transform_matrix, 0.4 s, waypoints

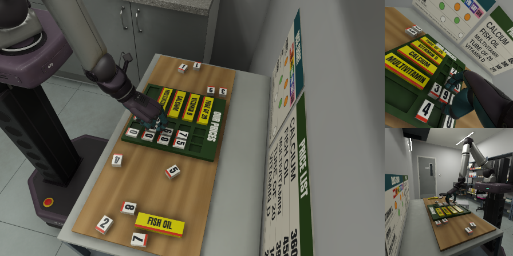R 450 -53 51, 0 0 -100, 100 0 0, 38, tips 15 21 124, 24 73 125, 7 75 125, -10 43 56, -22 42 51. Base. Camera 642 -515 682, -8 61 -79, 97 22 7
matrix: 0.004 1.000 0.000 0.450 1.000 -0.004 0.000 -0.053 0.000 0.000 -1.000 0.051; gripper: 0.038; thumb: 0.015 0.021 0.124; index: 0.024 0.073 0.125; middle: 0.007 0.075 0.125; ring: -0.010 0.043 0.056; little: -0.022 0.042 0.051
base: 0.000 0.000 0.000

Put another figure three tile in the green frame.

matrix: 0.002 1.000 0.001 0.450 1.000 -0.002 0.000 -0.040 0.000 0.001 -1.000 0.072; middle: 0.007 0.073 0.125; ring: -0.010 0.041 0.063; little: -0.021 0.040 0.055
